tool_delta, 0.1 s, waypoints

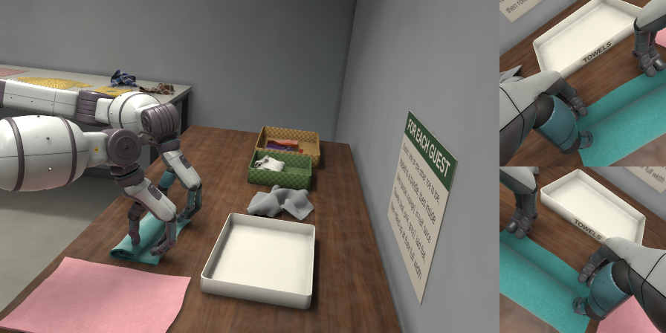R -196 562 995, -23 97 9, 97 24 -7, 30, tips 21 33 153, 30 83 154, 6 83 154. L -162 562 1173, -25 97 -2, -94 -24 22, 30, tips 21 -33 153, 30 -84 155, 5 -84 155. Base. Camera 1402, 3 33 94, 100 -9 0

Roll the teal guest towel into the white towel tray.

R500506501486497500501t500500500i500500500m500501500 L499496499513497500499t500500500i500500500m500500499 B500500500
